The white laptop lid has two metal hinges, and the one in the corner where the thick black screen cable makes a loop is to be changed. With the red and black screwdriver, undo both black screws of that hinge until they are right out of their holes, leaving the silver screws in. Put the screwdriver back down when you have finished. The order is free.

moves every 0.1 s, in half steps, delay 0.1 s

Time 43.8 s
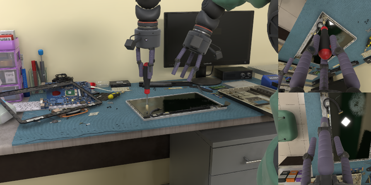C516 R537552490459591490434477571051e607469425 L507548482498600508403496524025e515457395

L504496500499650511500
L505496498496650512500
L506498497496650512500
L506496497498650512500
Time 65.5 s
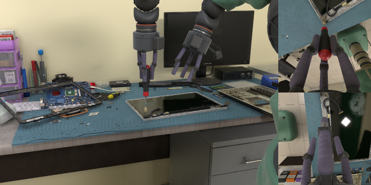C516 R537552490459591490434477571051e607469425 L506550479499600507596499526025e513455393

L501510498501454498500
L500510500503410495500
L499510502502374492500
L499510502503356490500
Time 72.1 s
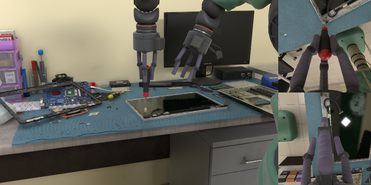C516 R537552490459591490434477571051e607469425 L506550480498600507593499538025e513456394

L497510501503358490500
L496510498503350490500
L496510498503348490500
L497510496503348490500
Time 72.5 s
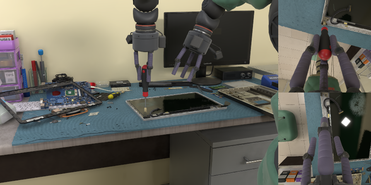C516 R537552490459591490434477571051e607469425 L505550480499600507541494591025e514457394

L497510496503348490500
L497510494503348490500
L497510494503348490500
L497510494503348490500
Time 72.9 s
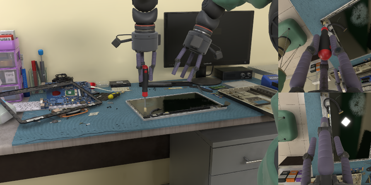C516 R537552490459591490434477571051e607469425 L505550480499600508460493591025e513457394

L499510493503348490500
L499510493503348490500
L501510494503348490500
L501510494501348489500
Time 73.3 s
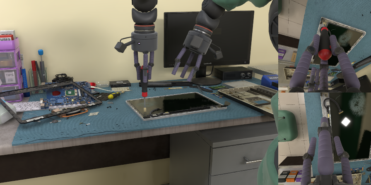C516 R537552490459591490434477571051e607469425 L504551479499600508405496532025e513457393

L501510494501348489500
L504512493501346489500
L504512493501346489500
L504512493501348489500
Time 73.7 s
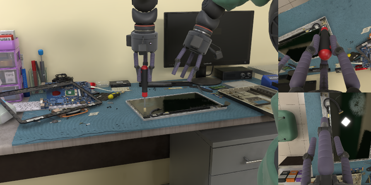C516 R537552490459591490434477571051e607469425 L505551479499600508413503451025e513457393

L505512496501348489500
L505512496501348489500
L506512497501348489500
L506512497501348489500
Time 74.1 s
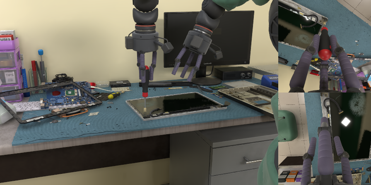C516 R537552490459591490434477571051e607469425 L505551479499600508478507403025e514458392

L504510497501356489500
L504500497502394492500
L502490496500446496500
L501488494499520502500
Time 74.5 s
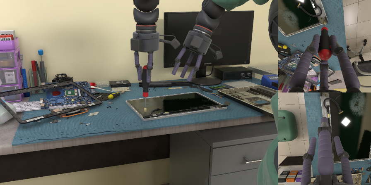C516 R537552490459591490434477571051e607469425 L506550479499600508547508412025e514458392

L501486494498580508500
L498486495499622511500
L497490496499640511500
L496494498498646512500
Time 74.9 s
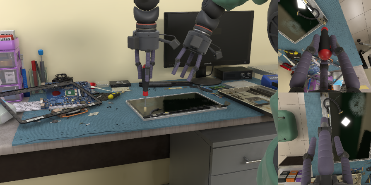C516 R537552490459591490434477571051e607469425 L505549478498600508508508401025e514457391

L496496498496650512500
L498496499498650512500
L497494501498650512500
L500496500498650512500
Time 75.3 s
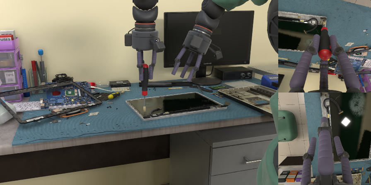C516 R537552490459591490434477571051e607469425 L505549478498600508432504427025e514456392

L499496502498650512500
L499496502498650512500
L501496503496652512500
L501496503496652512500
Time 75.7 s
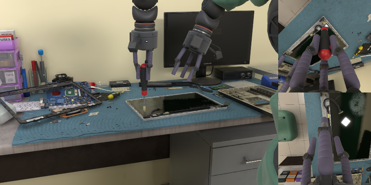C516 R537552490459591490434477571051e607469425 L504549479498600508400498500025e514456392

L504496502498652512500
L504496502499650511500
L504496500499650511500
L504496500498650512500
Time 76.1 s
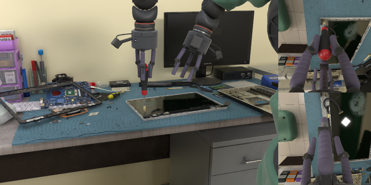C516 R537552490459591490434477571051e607469425 L504549480498600508434493574025e513456393

L504496500498650512500
L504496500498650512500
L505498498496650512500
L506498497496652512500
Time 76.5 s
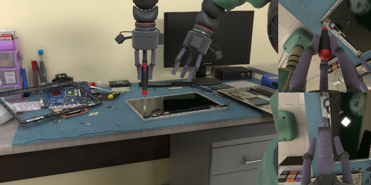C516 R537552490459591490434477571051e607469425 L505549480498600508510492599025e514456393

L506498497498652512500
L506498497499652511500
L505498496499644511500
L505498496498604508500
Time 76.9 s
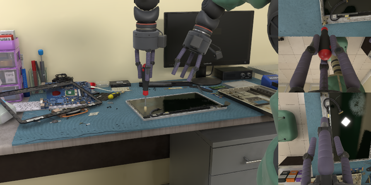C516 R537552490459591490434477571051e607469425 L506549480498600508581497559025e514455393

L502498496
L502498496499524502500
L501496498
hold
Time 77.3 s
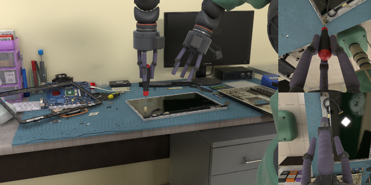C516 R537552490459591490434477571051e607469425 L506550480498600508596500527025e514455393

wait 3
L503498499
hold
L503502499
L501506498
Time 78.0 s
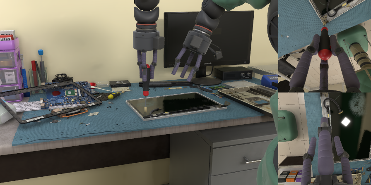C516 R537552490459591490434477571051e607469425 L506550480498600508596500527025e514455394

L501512498500494500500
L500510500502454496500
L498510499501408494500
L498510499503372490500
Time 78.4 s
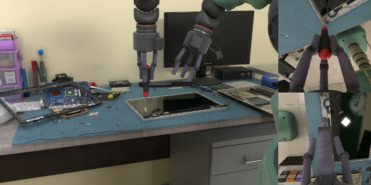C516 R537552490459591490434477571051e607469425 L506550480498600508595499532025e514456394

L496510498503356490500
L496510498503350490500
L496510498503346490500
L496510495503346490500
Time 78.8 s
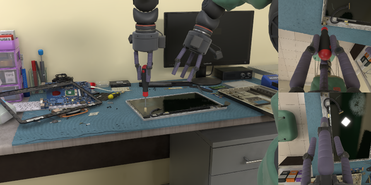C516 R537552490459591490434477571051e607469425 L505550480499600508549494587025e513457394

L496510495503346490500
L497510494503346490500
L498510492503346490500
L498510492503346490500
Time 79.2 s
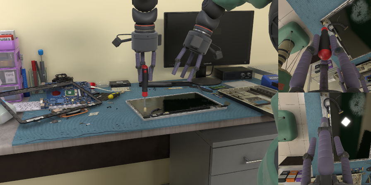C516 R537552490459591490434477571051e607469425 L505550480499600508468492594025e513457394

L499510493501346489500
L500510491501344489500
L502510492501344489500
L503510490501344489500
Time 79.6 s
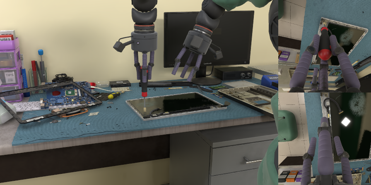C516 R537552490459591490434477571051e607469425 L504550479499600508408496538025e513457393

L504510493501346489500
L504510493501346489500
L506510494501346489500
L506510494501346489500
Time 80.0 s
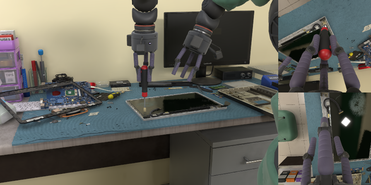C516 R537552490459591490434477571051e607469425 L505550479499600508410502456025e513457392

L507508495501354489500
L505500496502392492500
L503490495500444496500
L500486496499520502500
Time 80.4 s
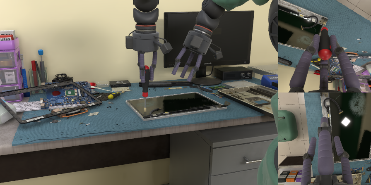C516 R537552490459591490434477571051e607469425 L505550478498600508467507406025e514457392

L498486495498582508500
L499486497499624511500
L498490499498644512500
L497494501496650512500
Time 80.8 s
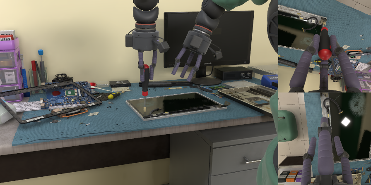C516 R537552490459591490434477571051e607469425 L505549478498600508443505418025e514456391

L497496501496652512500
L497496501498652512500
L499494502499652511500
L499496502498652512500
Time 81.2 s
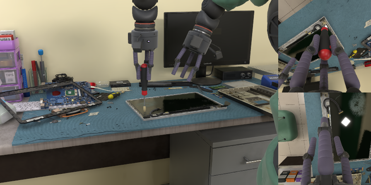C516 R537552490459591490434477571051e607469425 L504549479498600507401499487025e514456392

L500496504498652512500
L503498504498654512500
L503496504498654512500
L504494502498654512500
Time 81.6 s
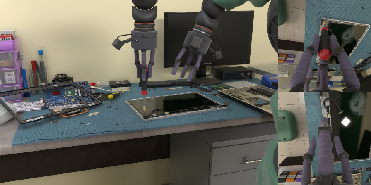C516 R537552490459591490434477571051e607469425 L504549479498600508424494565025e513456393

L506496501498652512500
L506496501498652512500
L506498501496652512500
L507498499496654512500
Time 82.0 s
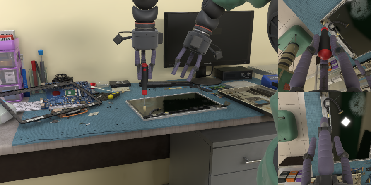C516 R537552490459591490434477571051e607469425 L505549480498600508499492600025e514456393

L506498497496654512500
L506498497499654511500
L507498495499644511500
L505498496498606508500
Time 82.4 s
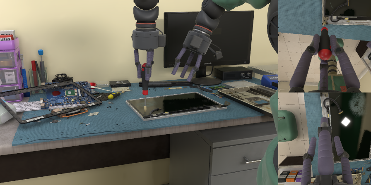C516 R537552490459591490434477571051e607469425 L505549480498600508574496567025e514456394

hold
L502496496499526502500
hold
L501496498
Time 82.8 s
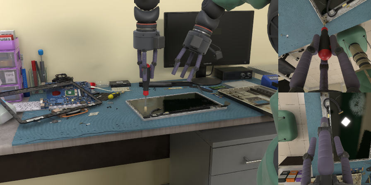C516 R537552490459591490434477571051e607469425 L506549480498600508596500527025e514455394

hold
hold
L503498499
L502500501
L502502501
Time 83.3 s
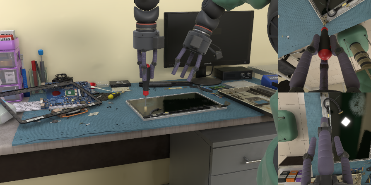C516 R537552490459591490434477571051e607469425 L506549480498600508597500526025e514455394

L501504498
L501502498
hold
hold
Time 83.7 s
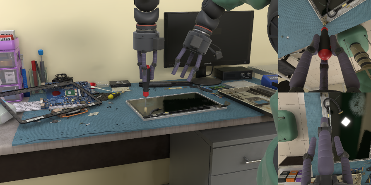C516 R537552490459591490434477571051e607469425 L506550480498600508597500526025e514456394

hold
L501506498
L501510498500492500500
L501512498501454498500
L498512499501410494500
L496512498502376492500
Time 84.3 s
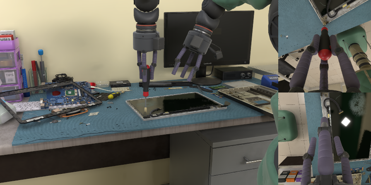C516 R537552490459591490434477571051e607469425 L506550480498600507595499532025e514457394

L496512498503360490500
L496512498503354490500
L495512497503350490500
L496512495503350490500
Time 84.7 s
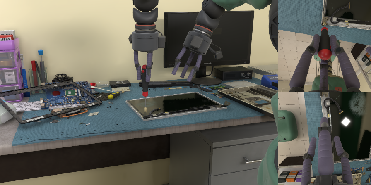C516 R537552490459591490434477571051e607469425 L505550480499600507551495586025e514457394

L497512494503350490500
L497512494503350490500
L498512492503348490500
L499512493503348490500
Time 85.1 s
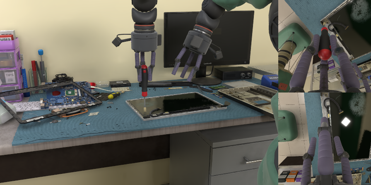C516 R537552490459591490434477571051e607469425 L504550480499600507472493596025e513458394

L500512491503348490500
L500512491503350490500
L502512492503350490500
L502512492503350490500
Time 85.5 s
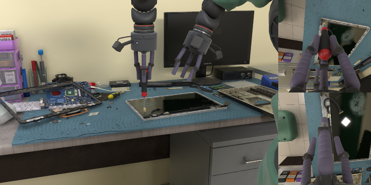C516 R537552490459591490434477571051e607469425 L504550479499600508410496544025e513457393

L504512493503348490500
L506512494501348489500
L506512494501348489500
L507512495501350489500
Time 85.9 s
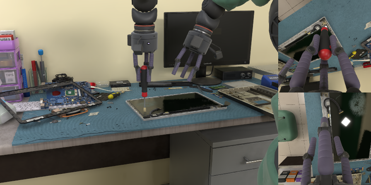C516 R537552490459591490434477571051e607469425 L504550479499600508407502464025e513457392

L507512495501350489500
L506512497501350489500
L506510497501350489500
L505502498501356489500
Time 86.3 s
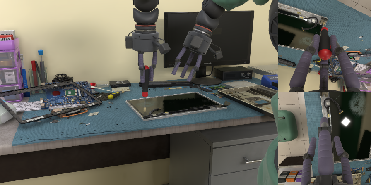C516 R537552490459591490434477571051e607469425 L505550478498600508464507407025e514458392

L504492497502370488500
L492484498503404481500
L476480494506438472500
L454482489509464457500
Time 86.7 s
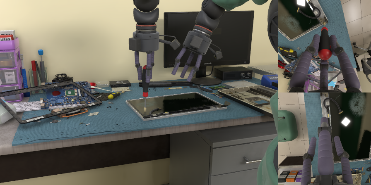C516 R537552490459591490434477571051e607469425 L505550479499600508534508406025e514458392

L439494483513474446500
L429508480515476438500
L427518479516478433500
L429528480514478432500
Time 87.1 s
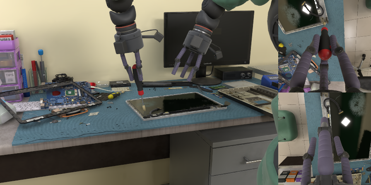C516 R537552490459591490434477571051e607469425 L497549477523596515553501415025e504459387

L431534481513480430500
L434544483510482431500
L438550485510482431500
L450550487506486438500
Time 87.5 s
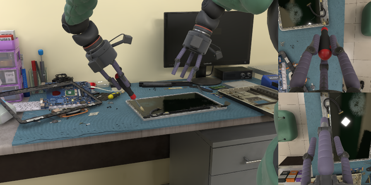C516 R537552490459591491434477571051e607469425 L486555474555580526559484421025e490473385

L464544487504488450500
L481528490502494467500
hold
L500502496
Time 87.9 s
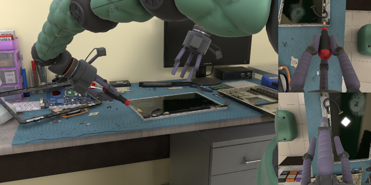C516 R537552490459591490434477571051e607469425 L478563472574559532558469425025e483496386

hold
hold
hold
L508490498521516516500
